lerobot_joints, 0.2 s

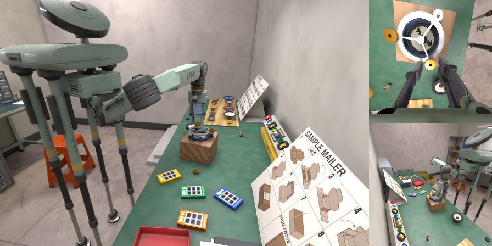R joints 24 114 -76 113 -62 92 166, 551 258 167, 0 0 -100, -96 -28 0, 36. Torso joints 611. Base. Camera 947 -542 533, -47 79 -40, 87 50 -2
{"j1.pos": 24.1, "j2.pos": 114.2, "j3.pos": -76.4, "j4.pos": 113.2, "j5.pos": -62.3, "j6.pos": 92.3, "j7.pos": 166.3, "grip.pos": 30, "t1.pos": 610.6, "forward.pos": 0.0, "left.pos": 0.0, "turn_left.pos": 0.0}

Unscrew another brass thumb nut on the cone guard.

{"j1.pos": 24.2, "j2.pos": 113.8, "j3.pos": -77.2, "j4.pos": 113.9, "j5.pos": -63.0, "j6.pos": 91.4, "j7.pos": 167.0, "grip.pos": 30, "t1.pos": 610.6, "forward.pos": 0.0, "left.pos": 0.0, "turn_left.pos": 0.0}
